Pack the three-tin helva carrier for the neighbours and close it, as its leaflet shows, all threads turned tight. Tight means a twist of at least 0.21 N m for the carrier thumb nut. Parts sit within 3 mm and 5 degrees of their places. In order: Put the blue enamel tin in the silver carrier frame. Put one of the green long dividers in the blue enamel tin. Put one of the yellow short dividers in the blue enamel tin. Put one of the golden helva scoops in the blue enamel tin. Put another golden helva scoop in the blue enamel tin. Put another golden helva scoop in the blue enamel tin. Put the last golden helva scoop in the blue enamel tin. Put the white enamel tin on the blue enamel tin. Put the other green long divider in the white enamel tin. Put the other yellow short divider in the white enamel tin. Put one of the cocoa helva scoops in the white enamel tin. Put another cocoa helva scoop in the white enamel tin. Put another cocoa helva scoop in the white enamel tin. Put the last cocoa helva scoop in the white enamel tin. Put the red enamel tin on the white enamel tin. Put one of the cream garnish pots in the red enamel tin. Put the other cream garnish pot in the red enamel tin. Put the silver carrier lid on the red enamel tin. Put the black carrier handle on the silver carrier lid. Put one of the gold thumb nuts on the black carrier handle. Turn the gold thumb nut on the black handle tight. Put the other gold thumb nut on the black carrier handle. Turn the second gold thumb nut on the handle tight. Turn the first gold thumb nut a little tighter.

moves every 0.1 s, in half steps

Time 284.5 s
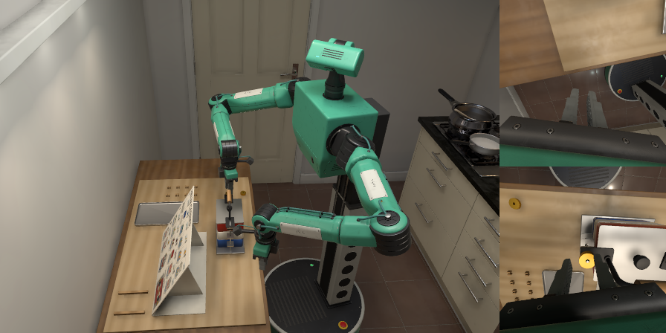C535 R485780601500600500540500408035e472723693 L520770486500600500530500595014e599689447

R501500503500386500500
R501500503500386500500e490470497
R501498503500384500500
R501498503500384500500
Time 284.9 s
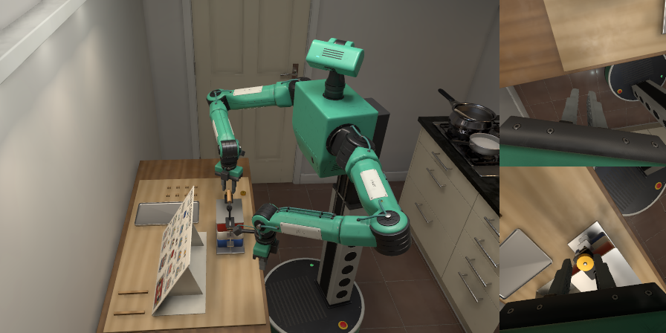C535 R485780601499600500595501469035e471717692 L520770486500600500530500595014e599689447

R501498503501384498500
R501498503501384498500
R501498503500386500500
R503498503500386500500e492472498
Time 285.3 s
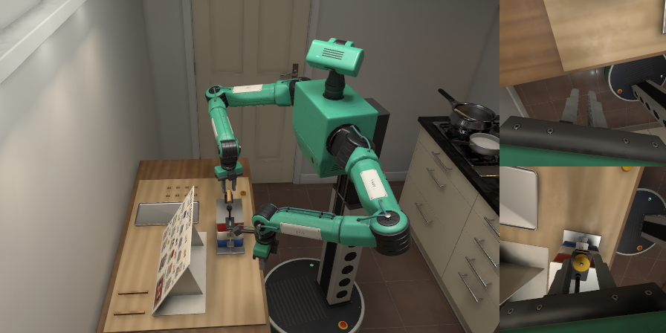C535 R485780601500600500586500551035e469712692 L520770486500600500530500595014e599689447

R503498503500384500500
R501498503500384500500
R501500503500386500500
R501498503500386500500
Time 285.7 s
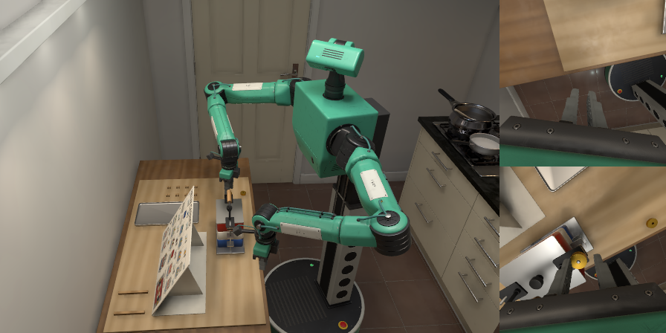C535 R485780601499600500519500598035e468707691 L520770486500600500530500595014e599689447

R502498501500392500500
R501498496500404500500e494478486
R501506496500420500500
R502520494500438500500
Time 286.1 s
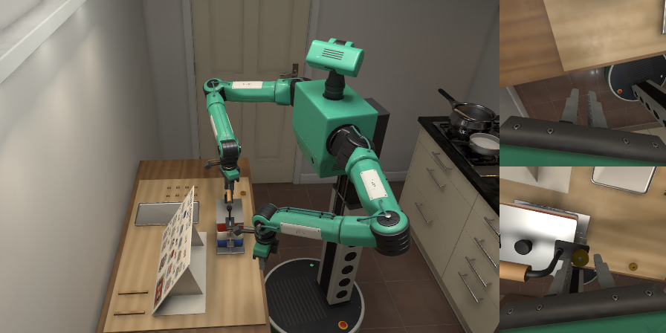C535 R485780600500600499450500587035e467703689 L520770486500600500530500595014e599689447

R501522496500460500500
R502512501500482500500
hold
hold
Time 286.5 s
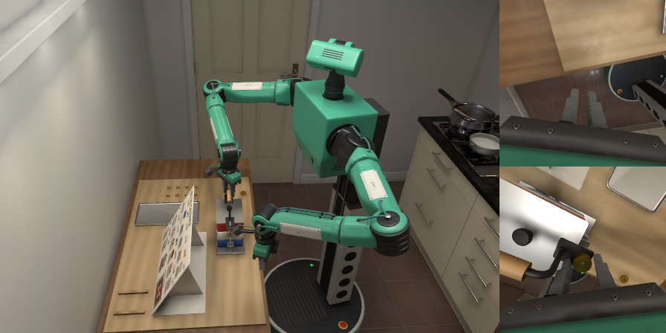C535 R485783599500600500435500576035e467704687 L520770486500600500530500595014e599689447

hold
R501498503500500500465
R500500500500504500500
R500500500500518500500
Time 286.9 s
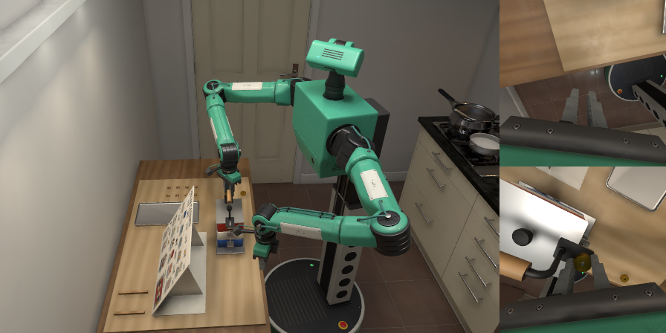C535 R485783599500600500437500578025e467704687 L520770486500600500530500595014e599689447

R501500503500536500500
R501500503500560500500
R501500503500582500500
R499500502500598500500
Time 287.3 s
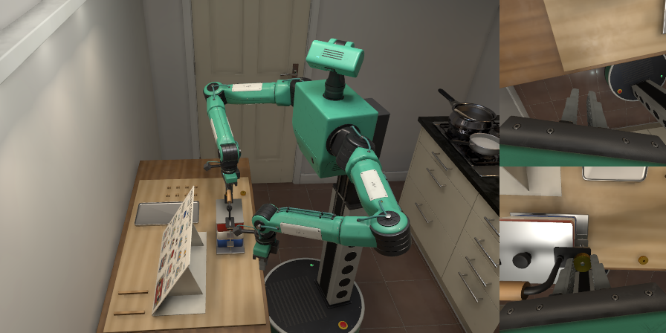C535 R485783599500600500481500598025e467707688 L520770486500600500530500595014e599689447

R499500502500608500500e504518501
R501500504500612500500
R501500504500614500500
R501500504500614500500
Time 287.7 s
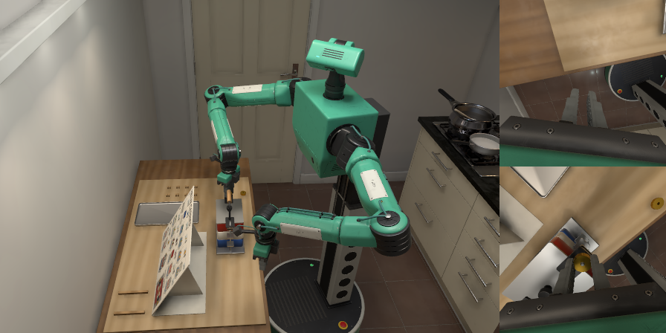C535 R485783599500600500559500581025e469711689 L520770486500600500530500595014e599689447

R501500504500614500500
R501500504500614500500
R501500504500614500500e506522502
R503500505500614500500
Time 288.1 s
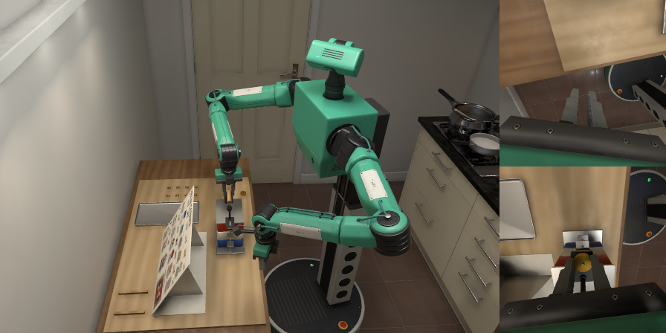C535 R485784599500600500599500510025e470717690 L520770486500600500530500595014e599689447

R503500505500614500500
R503500505502614501500
R504500506502614501500
R504500506500614500500
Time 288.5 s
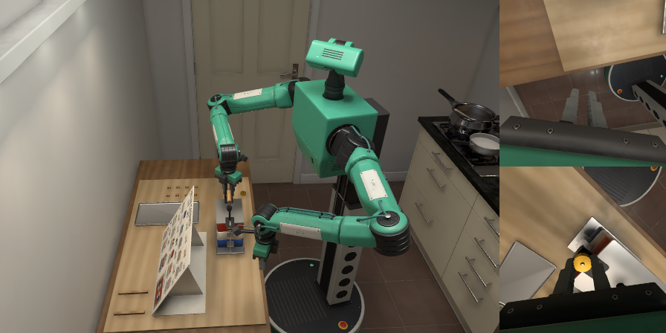C535 R485784599500600500574500433025e472723691 L520770486500600500530500595014e599689447

R504500506500612500500
R504500506502612501500e510528501
R505500504502614501500
R505500504502614501500
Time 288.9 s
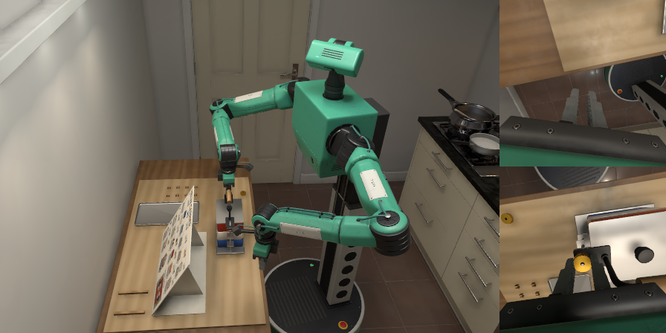C535 R484784599500600500500500400025e474729692 L520770486500600500530500595014e599689447

R505500504500612500500
R506500502500606500500e511528497
R506500502500596500500
R506500502500580500500
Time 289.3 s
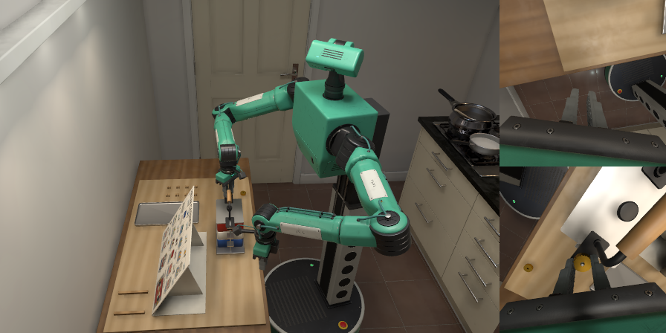C535 R484784599500600500433500426025e477736692 L520770486500600500530500595014e599689447

R506500502500562500500
R506500502500536500500
hold
hold
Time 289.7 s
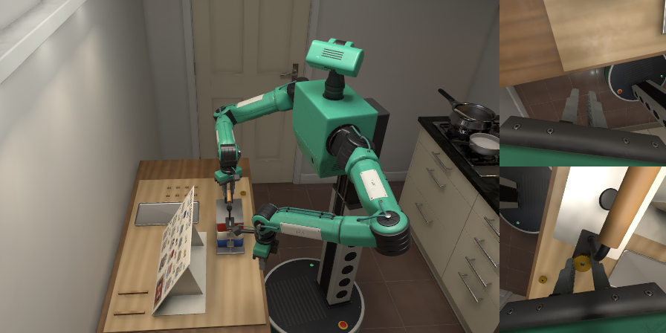C535 R484784599500600500418500443025e479738692 L520770486500600500530500595014e599689447

hold
R504500499500498500510
hold
hold
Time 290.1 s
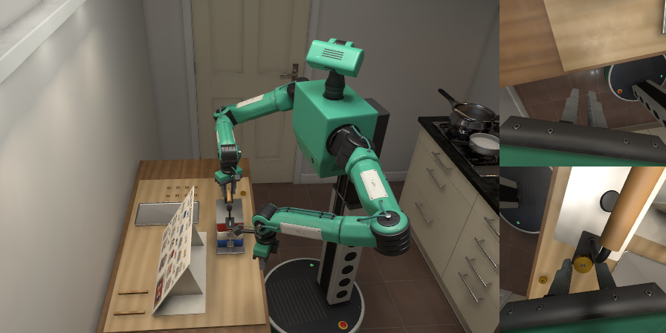C535 R485784599500600500418500443035e479739691 L520770486500600500530500595014e599689447

hold
R501496504500490500500
R503492505500474500500
R503486505500450500500
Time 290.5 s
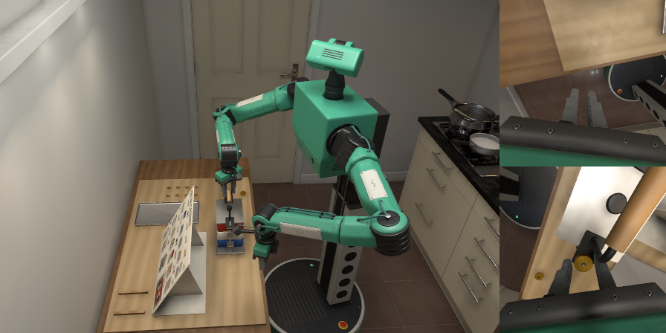C535 R485783599500600500426500432035e478738692 L520770486500600500530500595014e599689447

R500480506500426500500
R501480509500406500500
R501488511500394500500
R501496509500388500500e486462506
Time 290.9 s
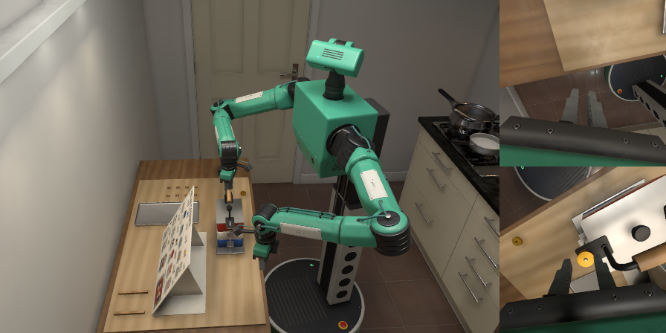C535 R485780600500600500488500401035e475731693 L520770486500600500530500595014e599689447

R500498506500386500500e486462504
R501498504501384498500
R501498503501384498500
R501498503498384499500
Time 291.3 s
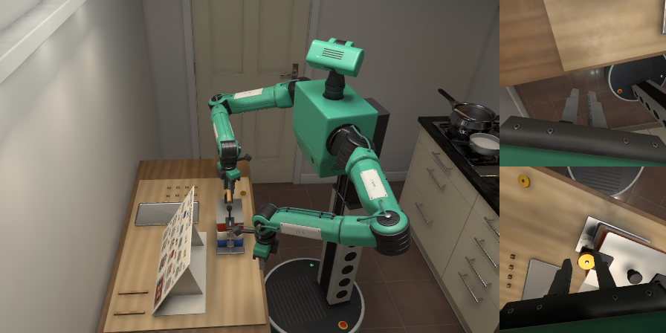C535 R485780601500600501566501425035e473724693 L520770486500600500530500595014e599689447

R501498503498384499500
R503498503500384500500
R501498503500384500500
R501498503501384498500e490472497
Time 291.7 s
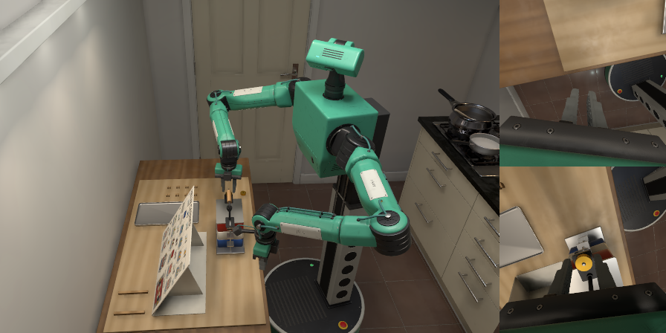C535 R485780601500600500600500501035e471718693 L520770486500600500530500595014e599689447

R501500503501384498500
R501498503500386500500
R501498503498386499500
R501498503501384498500e492472491
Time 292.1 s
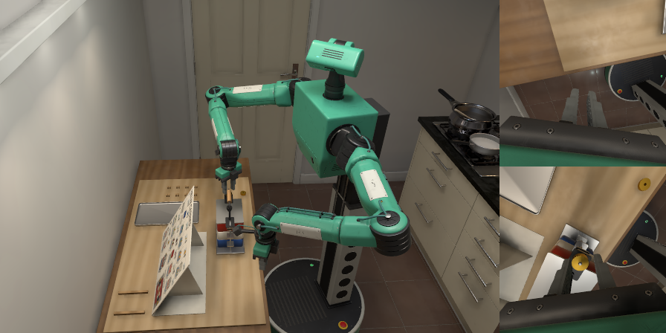C535 R485780601500600500565500576035e470713692 L520770486500600500530500595014e599689447

R501498503500384500500
R501498503500384500500
R501500503500384500500
R502500501501392498500
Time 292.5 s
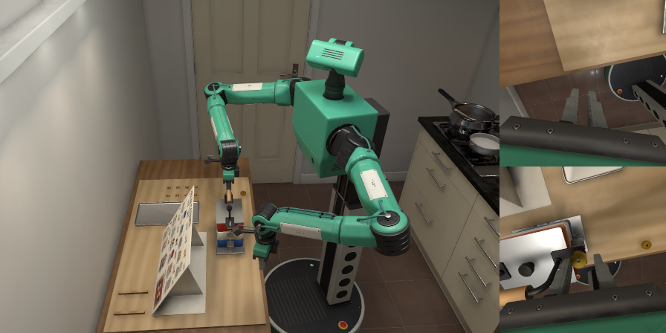C535 R485780601500600500486500599035e468708691 L520770486500600500530500595014e599689447

R503498497501404498500
R502506494500420500500e494484486
R502520494500438500500
R503522499500460500500
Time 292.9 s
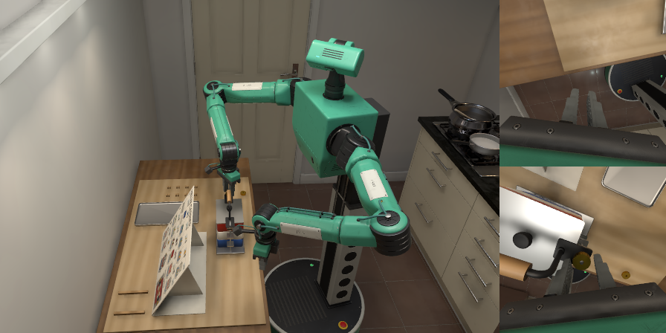C535 R485783599500600501438500578035e467705688 L520770486500600500530500595014e599689447

R504512501500480500500
R501502503
hold
hold
R501498503498502499465
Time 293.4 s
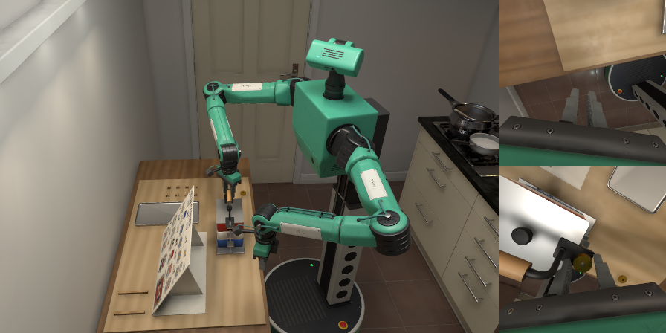C535 R485784599500600501434499575035e467706687 L520770486500600500530500595014e599689447

R499498502498504499500
R501498503498518499500
R501498503500536500500
R501498503500560500500
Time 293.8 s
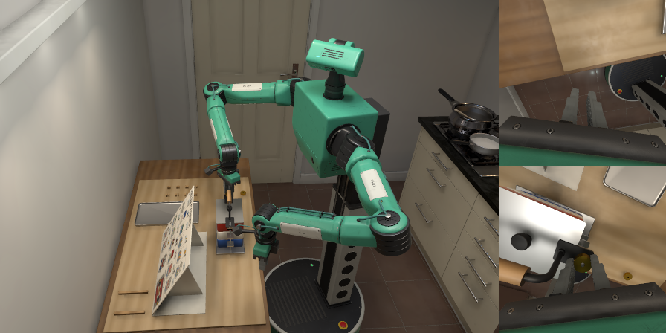C535 R485784599500600500444500583025e467707688 L520770486500600500530500595014e599689447

R501498503500582500500
R501498503500598500500
R501498503500608500500
R501498503500612500500
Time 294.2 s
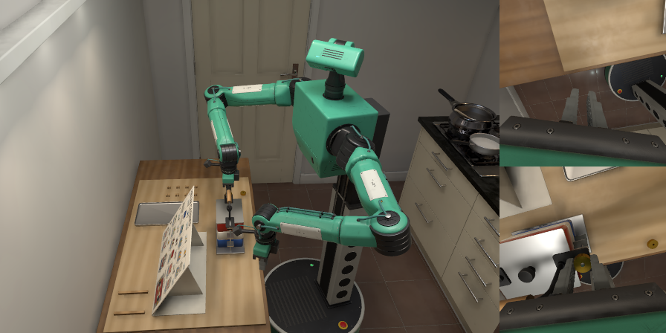C535 R485784599500600500509500600025e469712689 L520770486500600500530500595014e599689447

R501498504500614500500e505518504
R501498504500614500500
R501498504500614500500
R501498504500612500500
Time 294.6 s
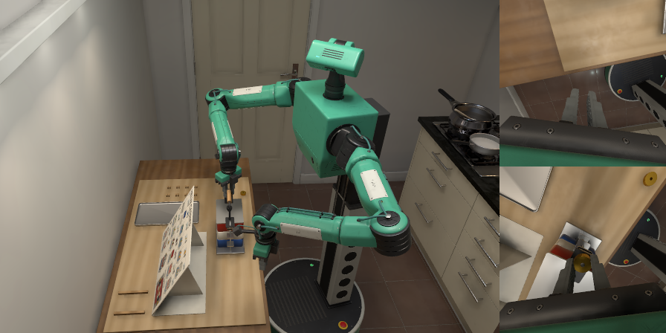C535 R485784599500600500580500560025e470716690 L520770486500600500530500595014e599689447

R501498504500614500500
R501498504500614500500
R503498505500614500500
R503498505500614500500
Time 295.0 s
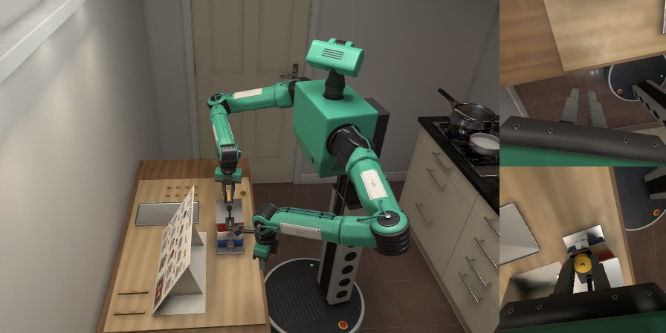C535 R485784599500600499598500481025e472723691 L520770486500600500530500595014e599689447

R503498505500614500500e508524501
R503498505500614500500
R503498503500612500500
R503498503501612498500
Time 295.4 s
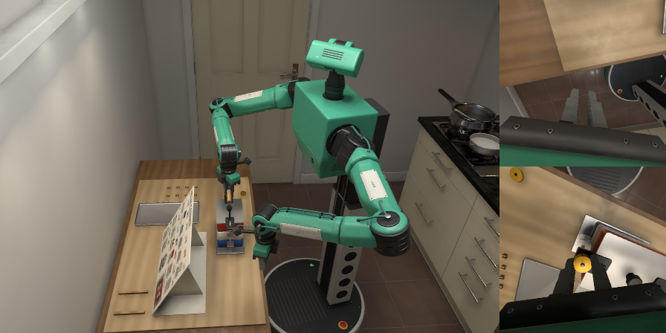C535 R485784599500600499552500414025e474729692 L520770486500600500530500595014e599689447

R503498503501614498500
R503498503500614500500
R503498503500612500500
R503498503500606500500e511524497
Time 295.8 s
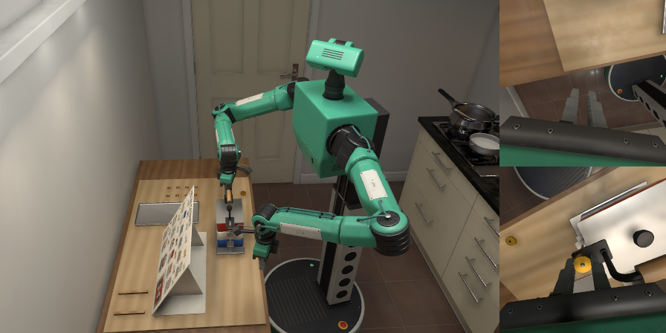C535 R485784599500600499471499404025e478736692 L520770486500600500530500595014e599689447

R503498503500596500500
R504498501500580500500
R504498501500562500500
R504498501500536500500
